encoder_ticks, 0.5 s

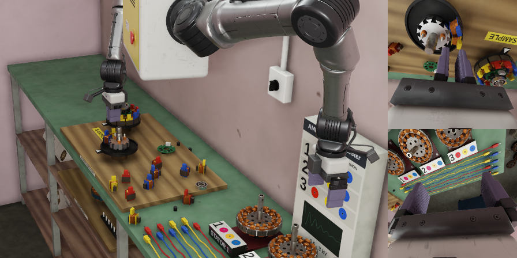R joints -43 121 -12 126 72 -30 56, 301 -446 1134, 0 0 -100, 0 -100 0, 94. L joints -42 84 -65 116 -31 -35 126, -79 459 960, 0 0 -100, -21 98 0, 14. Torso joints 618. Base. Camera -350 -1648 1893, 24 88 -42, 97 -24 4
1564,3425,1912,3480,2867,1705,2682,94,1570,2998,1305,3366,1691,1651,3481,14,618,0,0,2048

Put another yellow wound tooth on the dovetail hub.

1561,3424,1915,3479,2865,1704,2683,94,1615,2858,1254,3449,1771,1464,3254,22,619,0,0,2048
